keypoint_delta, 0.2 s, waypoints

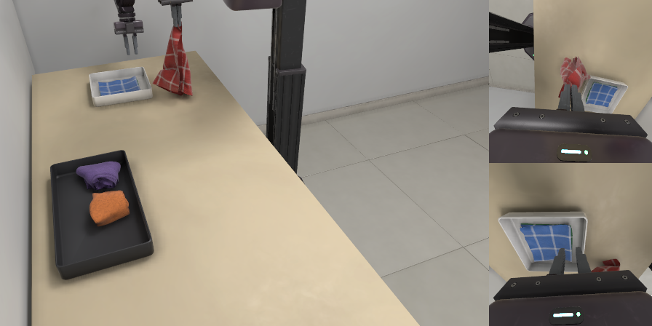R -466 671 1679, 5 97 -25, 92 5 39, 20. L -238 491 1497, -2 100 5, -89 0 -46, 2. Base. Camera 803, 0 60 80, 100 0 0

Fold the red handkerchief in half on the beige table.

R500500500 L502501500495501499503501503 B500500500
